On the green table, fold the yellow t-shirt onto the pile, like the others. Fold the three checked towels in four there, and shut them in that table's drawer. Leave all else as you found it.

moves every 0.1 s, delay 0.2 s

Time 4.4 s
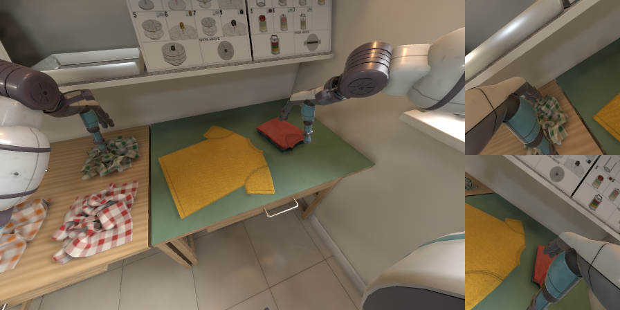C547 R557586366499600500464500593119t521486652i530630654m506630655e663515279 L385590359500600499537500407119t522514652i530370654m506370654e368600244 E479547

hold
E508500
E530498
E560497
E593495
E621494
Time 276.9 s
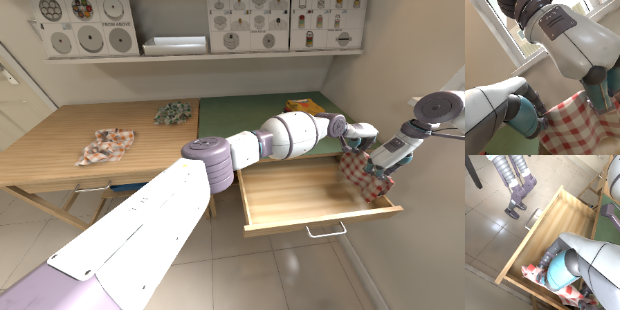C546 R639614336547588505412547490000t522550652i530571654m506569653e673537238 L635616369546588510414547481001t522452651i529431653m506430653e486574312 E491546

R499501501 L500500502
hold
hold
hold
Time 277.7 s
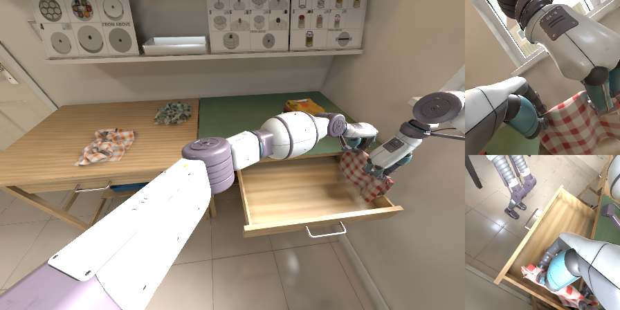C546 R639614336547588505412547490000t522550652i530571654m506569653e673537238 L635616369546588510414547481001t522452651i529431653m506430653e486574312 E491546

hold
hold
hold
hold
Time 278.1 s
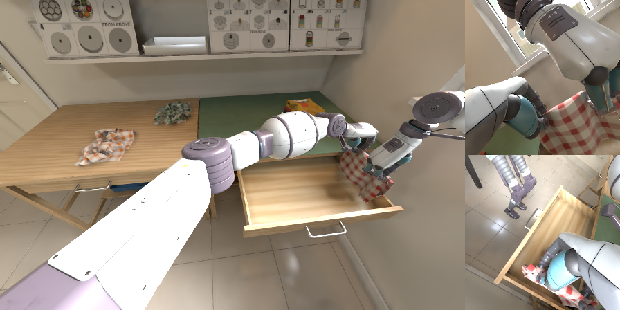C546 R639614336547588505412547490000t522550652i530571654m506569653e673537238 L635616369546588510414547481001t522452651i529431653m506430653e486574312 E491546

hold
hold
hold
hold
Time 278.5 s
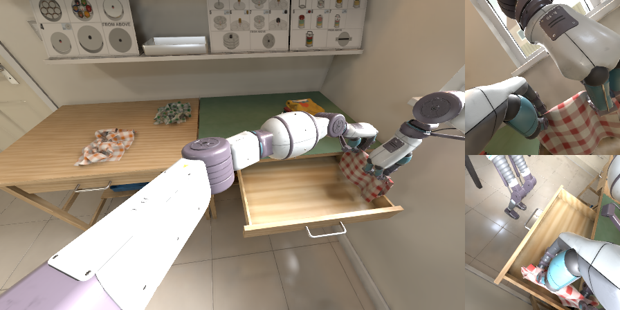C546 R639614336547588505412547490000t522550652i530571654m506569653e673537238 L635616369546588510414547481001t522452651i529431653m506430653e486574312 E491546

hold
hold
hold
R500505499501500500500 L499506500
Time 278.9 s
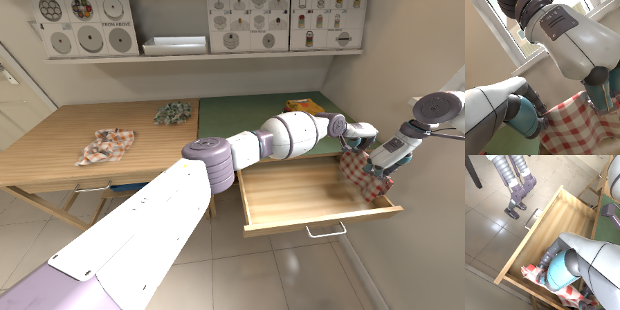C546 R639614336547588505412547490000t522550652i530571654m506569653e673537238 L635616369546588510414547481001t522452651i529431653m506430653e486574312 E491546

R499511499 L499511499
R499513499 L499514499
R498513500 L498514500
R497514499 L497514500500500501500e499504499
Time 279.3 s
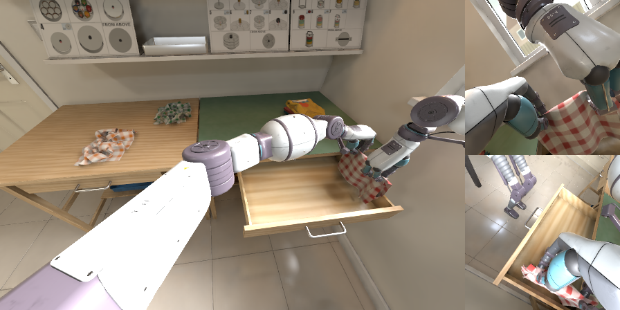C546 R639617336547588505412547491000t522550652i530571654m506569653e673537238 L635619369546588510414547481001t522452651i529431653m506430653e486576312 E491546

R496514499501499501500 L496513500e498503500
R494513499 L494514499
R492513498500500500500 L492515499
R488514498 L489515498
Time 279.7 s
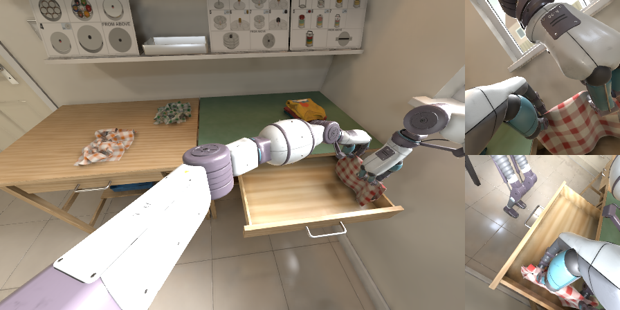C546 R637623336546588506412547490000t522550652i530571654m506569653e673538239 L633625369546588510414547481001t522452651i529431653m506430653e486578311 E491546

R486514498 L486514498
R485514498 L484514498
R484515497 L483515498
R483516497500500501500 L484515497500500500500e483507501
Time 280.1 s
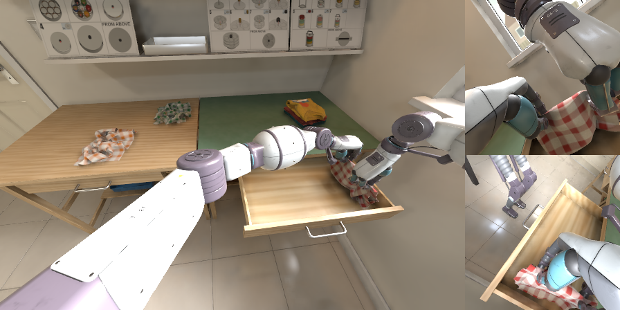C546 R632629335547588506412547490000t522550652i530571654m506568653e673539241 L628631368545588510414547481001t522452651i529431653m506430653e481583310 E491546

R483515497 L484515498
R484515497 L484515497
R483515497500500501500 L483516497499500501500
R483514498500500502500 L483514498
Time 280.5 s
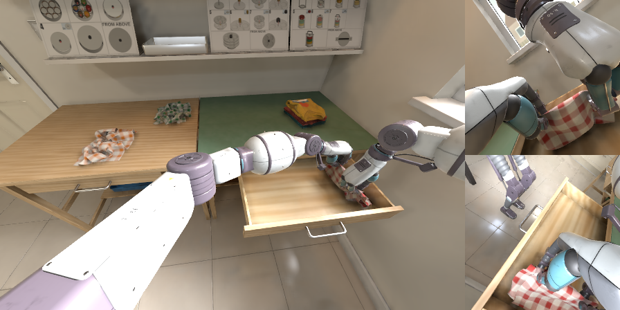C546 R625636334546588505412547490000t522550652i530571654m506568653e672541244 L621638367545588510414547481001t522452651i529431653m506430653e473586311 E491546

R484514498 L483514498500500501500
R485514498500500502500 L485514497500500502500
R485513497 L485513498e489501502
R486512498500500502500 L487512498499501502500
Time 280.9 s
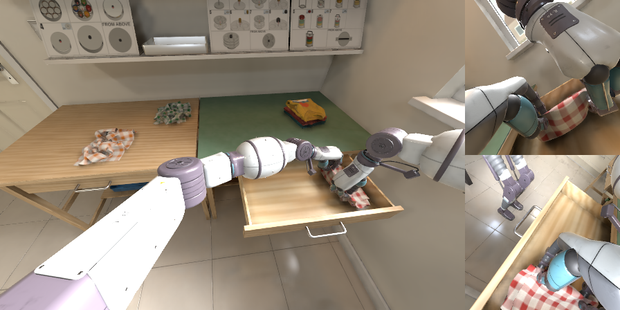C546 R618642333545589505411545490000t522550652i530571654m506568653e671544248 L614644366544589510413545481001t522452651i529431653m506430653e467590310 E491546

R487511498500500502500 L487512499499500502500
R489511499500499503500 L488512499499500502500
R489511499e499501506 L489510499499500503500
R490510498500500502500 L490509498
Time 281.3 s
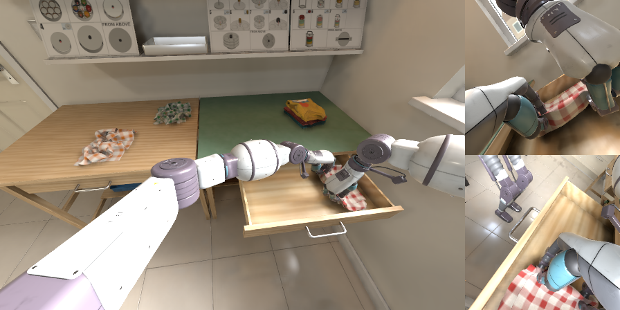C546 R612648332542590505410543490000t522550652i530571654m506568653e670546251 L608650365542590509412543480001t522452651i529431653m506430653e462591310 E491546

R490508499500500503500 L490509499500500502500
R491509497499500503500 L490510499499500503500
R492507499500500503500 L492507499499500503500
R495505499 L495504499
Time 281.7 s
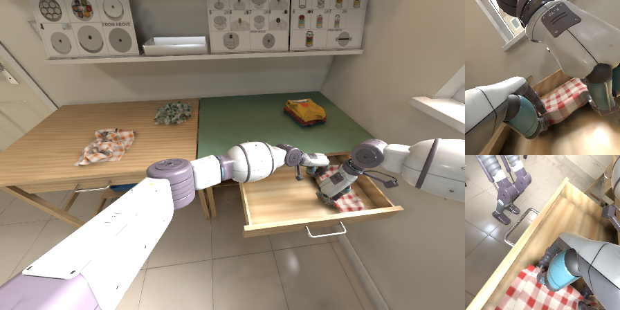C546 R607652332539592505409539489000t522550652i530571654m506568653e670547253 L603654365538592509410539480001t522452651i529431653m506430653e459592310 E491546

R498502499500500501500
L500501500
hold
L500500500500501501500
R498498500499500504500t501507497i499493497m500500499 L498498500499501504500t500495499i500504499m501500500
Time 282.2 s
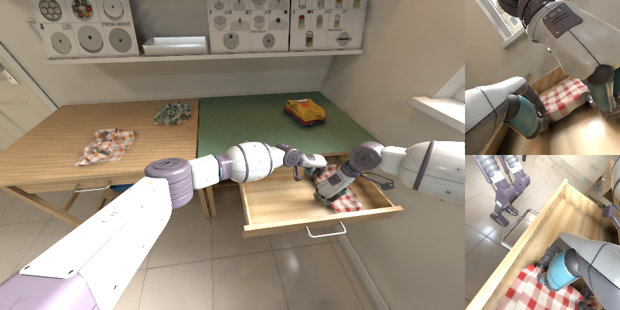C546 R605654331537593505408537490000t522550652i530571654m506568653e669548254 L601656365537593508410537480001t522452651i529431653m506430653e457592311 E491546

R496496499499500507500t500500499i500497499m500501500 L496497500499501507500t499502501i500498500m500497501e503488506
R494495499499501508500t499491501i500504500m500507501 L494495499498500508500t499510502i500491501m500492502e502489505
R492495498499500508500t499493501i500502500m500504501 L493494498498500508500t499508502i500494501m499496501e500491504
R491493499499500506500t500490501i500506500m500506501 L492492499499500506500t499510501i500492501m500494501
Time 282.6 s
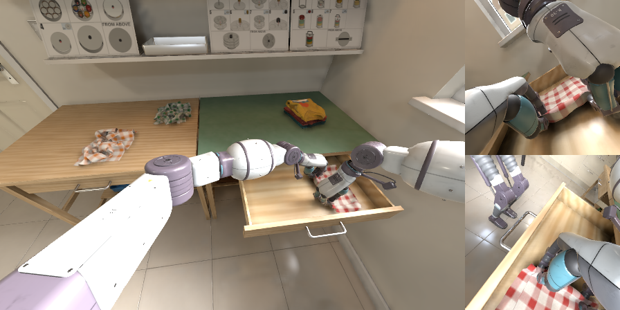C546 R604653331532595504406532489000t522549652i530571654m505569653e670547253 L600655364532595507407532481003t522452651i529430654m506429653e458589312 E491546

R492491499499500504500t500496501i500503501m500502501 L491492499499500504500t500503500i500498500m500499500
R492489499t500495500i500505500m500505500 L491488500499500503500t500504500i500496500m500496500
R492487499500500502500t500499500i500502500m500502500 L492486499t500501500i500499500m500499500
R492485499500500502500t500496500i500505500m500505500 L492485498500500502500t500504500i500496500m500496500
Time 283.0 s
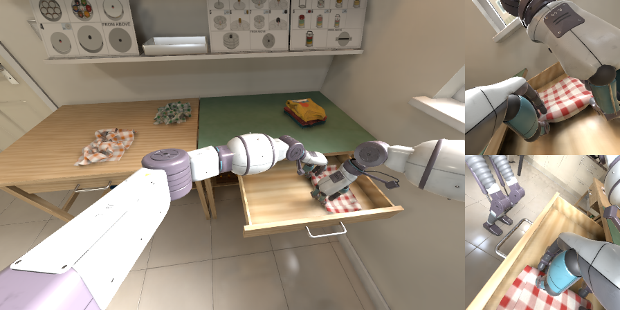C546 R600650331523597503403524489015t521540653i530575654m505575655e670547252 L596652364523597505405524480020t521462653i529422655m506422655e457585314 E491546

R493484499t500499500i500501500m500501500 L492484499t500502500i500499500m500498500
R492484499499500501500t500496500i500504500m500504500 L493483499t500505500i500496500m500495500
R492484499499500502500t500499500i500501500m500501500 L492484499t500502500i500499500m500498500
R493484499500501502500t500495500i500505500m500505500 L491483500t500505500i500496500m500496500e490488504
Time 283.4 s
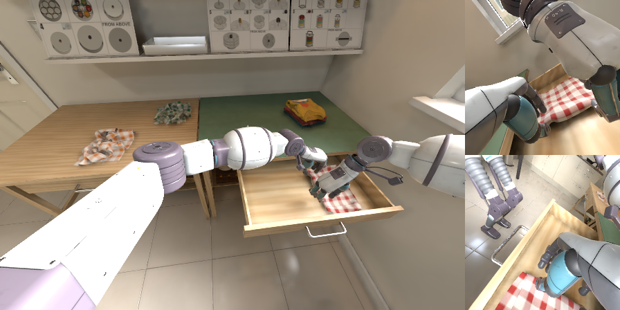C546 R597644330521598503403521489022t521537653i530580655m505580655e670545251 L593645364520598505404521479026t521465653i530419654m506419654e453580316 E491546

R494484500500501502500t500498500i500501500m500501500 L492483499499500500500t501501500i500499500m500499500e490487504
R493485500t500495500i500504500m500504500 L493483499t501504500i500495500m500496500
R493486500499500502500t500499500i500501500m500501500 L493484500500499500500t500501500i500498500m500499500
R494486501500501502500t500496500i500505500m500505500 L493484501t500505500i500495500m500495500
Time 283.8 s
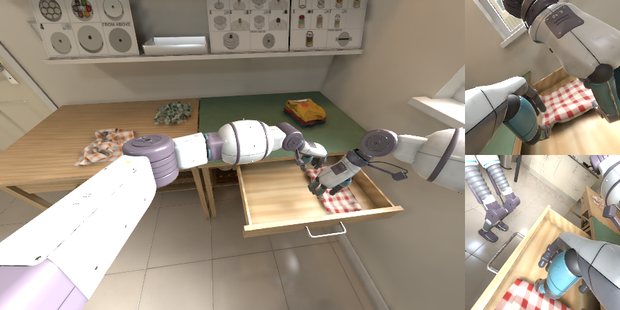C546 R593637330519598502402519490029t521533653i530583654m505583655e671544250 L589638363520598505404521479033t521469653i530416654m506415654e448576317 E491546

R496486501t501499500i500501500m500501500 L494486500t500502500i500499500m500499500
R496487500500501501500t501496500i500504500m500504500 L495487500499499500500t500505500i500496500m500495500
R496489500499501501500t500498500i500501500m500501500 L495487500t500501500i500499500m500499500
R496490501499501501500t500495500i500504500m500504500 L496488501t500503500i500497500m500497500
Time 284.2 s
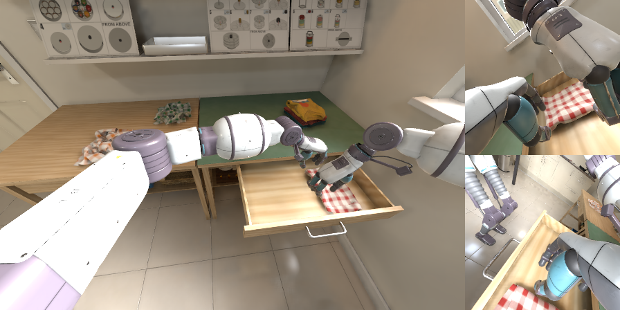C546 R591630330516599502402517491035t521530653i530586654m505586655e671543249 L586631363520598505405521478040t521472653i530412655m506412655e444572318 E491546

R497490501500501501500t500495500i500504500m500504500 L496489501500499501500
R497491501500501501500t500496500 L497489500
R498492501 L497490500e496491502
R499495501500500501500 L498494500
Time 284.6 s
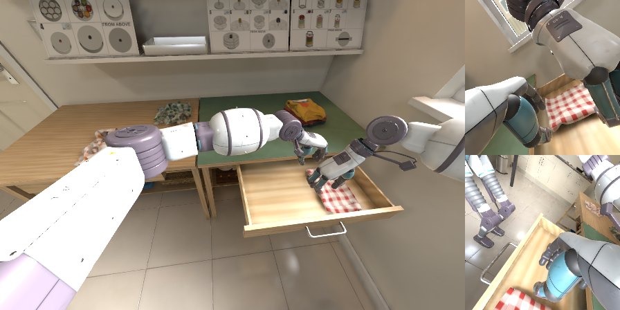C546 R589626330515599501401515492043t521526653i530589655m505590655e671543248 L584626363520598505405520477045t521475653i530409655m506409655e442569319 E491546

hold
hold
hold
R498498505500503503500t500499500i500501500m500501500 L490495502500497499500t500501500i500499500m500499500
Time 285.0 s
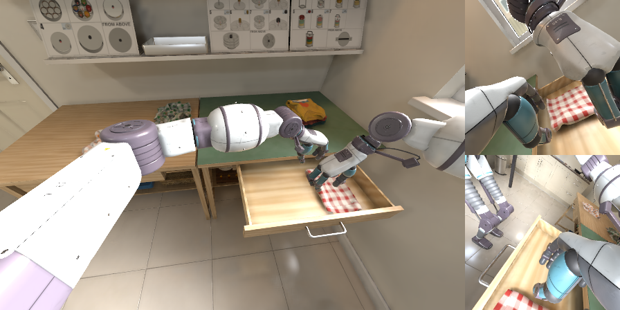C546 R588623330514599501401514493046t521525653i530591655m505591655e671542248 L583623363519598505405520477046t521475653i530409655m506409655e441567320 E491546

R497495511499506507500 L480491504500494498500
R495493514499507508500 L473488506501493498500m500499500
R494493514500508508500t500499500i500501500m501501500 L473489505501493498500t500502500i500499500m500499500
R494493514501508509500 L473489505500493498500e472495496
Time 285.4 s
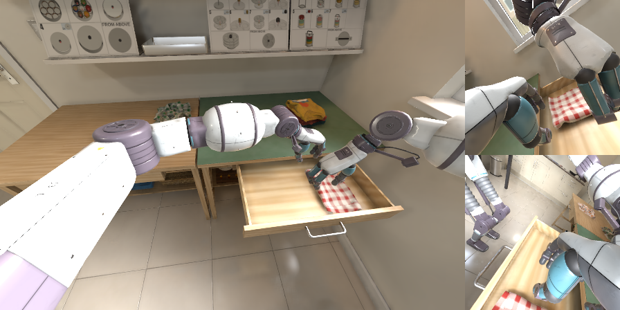C546 R587622333509600500400509497048t521524653i530592655m505592655e671542248 L579621364521598506406521472047t521476653i530408655m506408655e436566319 E491546

R494494515501508509500t500499500i500501500m500501500 L472489504500493498500i500499500m500499500e471494495
R492493516501509509500t500499500 L469488505500492498500
R489493516501510509500t500499500i500501500m500501500 L466488505501491498500i500499500m500499500
R487493517502510509500t500499500 L463489506501491498500
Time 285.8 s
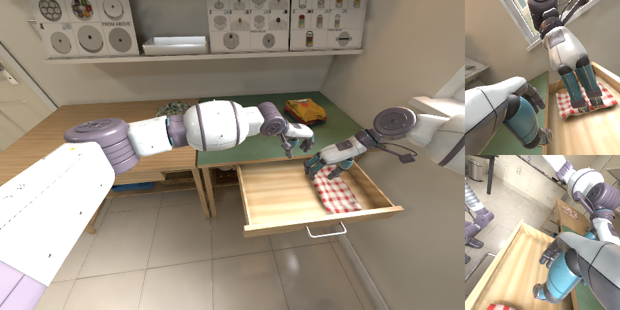C546 R584619339496600500400496509049t521523653i530593655m506593655e671542249 L567616367523597510411525462050t521477653i530407655m506407655e423564317 E491546

R486493518502510509500 L461489506501491498500
R484493519502511508500 L459491506501490498500e464503485
R483494520503512507500 L457492506501489498500e464504483
R481494520503512506500 L454495506501488498500e464506481
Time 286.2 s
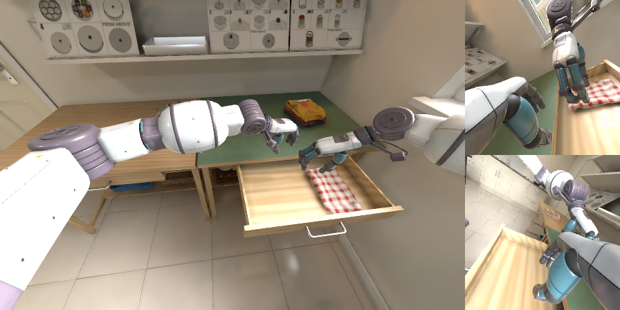C546 R579616347483599503404483523051t521523653i530594655m506594655e671543250 L552611369525596515418529451051t521477653i530406655m506406655e408566312 E491546

R478494520503513506500 L452497506501488498500
R474494521503513505500e496503513 L451498506501488499500
R473495521503513504500e495502515 L449498506501487499500
R470494521503513503500 L448499506502487499500
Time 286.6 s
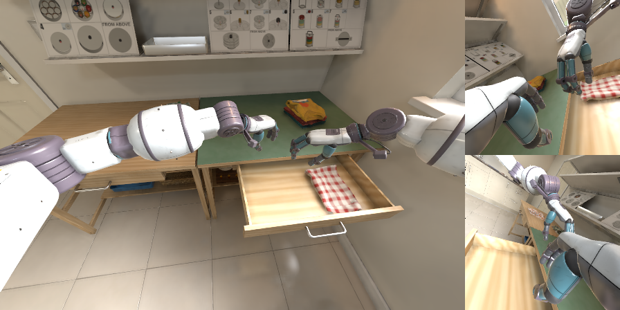C546 R570613356475596510412473540051t521522653i530594655m506594655e670545253 L532608372525595521429532438051t521477653i530406655m506406655e392569304 E491546

R467495520503513503500 L449499505502487499500
R467495519504513503500 L452499504502488499500e472505475
R468495517504512503500 L455499505501489499500
R468496515503511502500 L458500504501490500500
